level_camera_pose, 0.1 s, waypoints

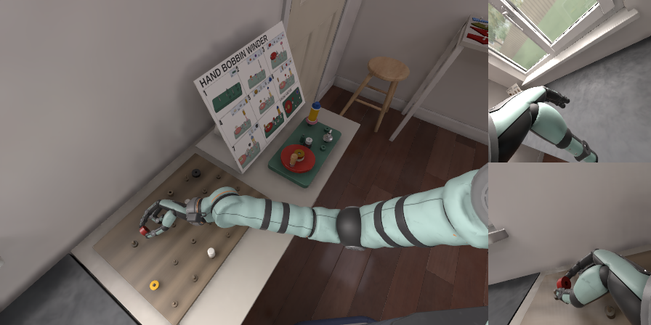R -214 560 223, -71 40 -59, -64 0 77, 9, tips 13 25 104, 13 55 105, 6 38 53. L -112 294 -304, 0 100 0, 100 0 8, 81, tips 13 10 103, 18 -89 104, 3 -90 105. Base. Camera 612, 2 79 61, 100 -3 0
R446640306429540441436500577009t500500500i500500500m500500500 L472574174500600500600500508081t500500500i500500500m500500500 B500500500

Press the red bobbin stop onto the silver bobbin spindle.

R446643305430539441436500577000t501506499i501494499
